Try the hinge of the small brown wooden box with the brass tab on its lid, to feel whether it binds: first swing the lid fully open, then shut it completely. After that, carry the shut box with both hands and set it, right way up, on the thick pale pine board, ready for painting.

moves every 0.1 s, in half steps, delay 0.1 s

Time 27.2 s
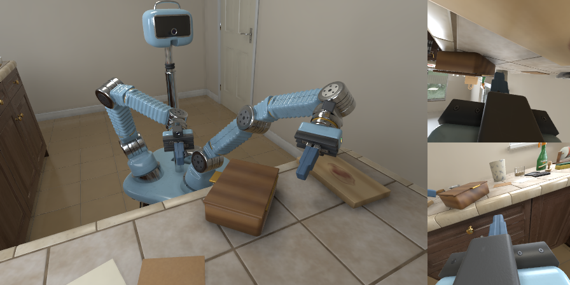C530 R482600397517508402401500483000e405584491 L548590362446550433577498436000e537596459

R589472442489498501500 L475512477500498523500
R576474450492498500500 L477508479499500518500
R558480462492498500500 L481504485500500515500
R539486473 L484502489501500511500
R518490486 L490498497
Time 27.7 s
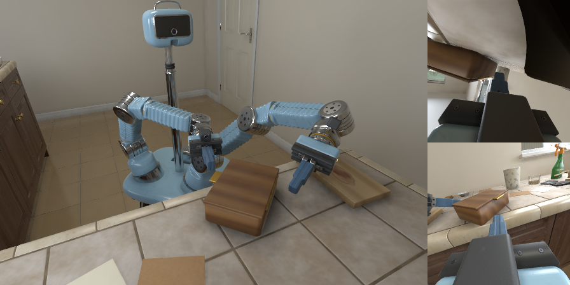C530 R502596384518501402402498482000e422594481 L543593356438541433577512437000e537597459

hold
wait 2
R499496502
hold
R501498498 L496500501
R504502493 L487504501
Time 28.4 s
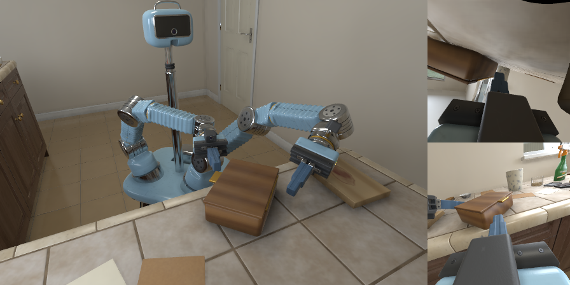C530 R503595383518500402402498482000e423595481 L542594356438540433577513437000e537597459

R508506488 L481506501
R513508485 L477506502
R514504485 L477506502
R515502490 L478502504
R514498494 L481500507
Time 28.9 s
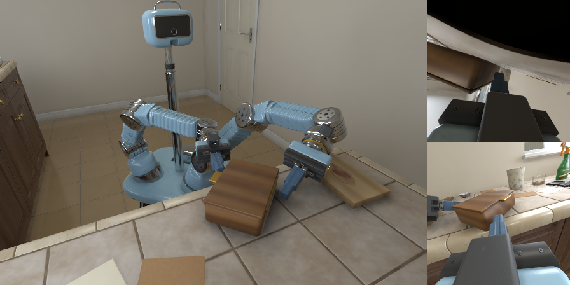C530 R506597379518500402402498482000e427599478 L537596356438540433576513437000e535593463

R512498493 L482496512
R510496494 L486496513
R507498496 L487496511
R509496496 L487494511
R507492496 L487490511
